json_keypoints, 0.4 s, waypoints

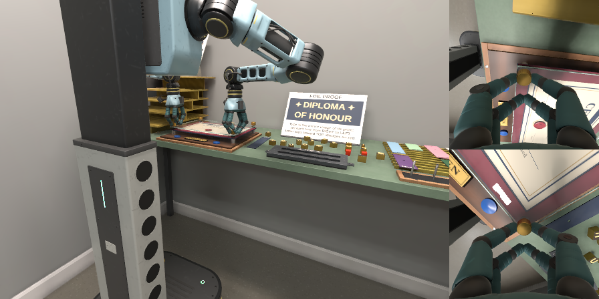R 340 -157 872, -5 -7 -100, 82 -57 0, 16, tips 19 -16 131, 19 16 131, -19 5 127, -19 -6 127. L 352 161 871, 1 -8 -100, 99 11 0, 16, tips 18 16 130, 19 -16 130, -19 -6 127, -19 5 127. Base. Camera -515 -559 1074, 85 45 -29, 47 -88 2
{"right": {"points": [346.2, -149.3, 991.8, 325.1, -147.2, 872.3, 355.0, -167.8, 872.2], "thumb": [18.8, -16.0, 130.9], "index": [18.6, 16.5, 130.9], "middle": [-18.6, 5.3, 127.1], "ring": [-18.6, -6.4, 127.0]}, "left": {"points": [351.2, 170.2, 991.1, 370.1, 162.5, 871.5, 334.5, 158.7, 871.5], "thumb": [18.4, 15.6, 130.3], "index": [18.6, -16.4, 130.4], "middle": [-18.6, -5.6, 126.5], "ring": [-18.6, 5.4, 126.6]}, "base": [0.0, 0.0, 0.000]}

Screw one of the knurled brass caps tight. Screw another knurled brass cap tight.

{"right": {"points": [342.8, -141.4, 993.3, 333.9, -128.9, 873.9, 330.7, -149.9, 873.8], "thumb": [18.8, -6.0, 127.9], "index": [18.6, 1.6, 124.9], "middle": [-18.6, 1.4, 125.2], "ring": [-18.6, -3.5, 126.1]}, "left": {"points": [343.5, 173.9, 992.7, 341.1, 159.8, 873.2, 329.4, 177.1, 873.2], "thumb": [18.4, 1.6, 125.6], "index": [18.6, 4.5, 121.5], "middle": [-18.6, 3.3, 122.8], "ring": [-18.6, -3.5, 122.8]}, "base": [0.0, 0.1, 0.000]}
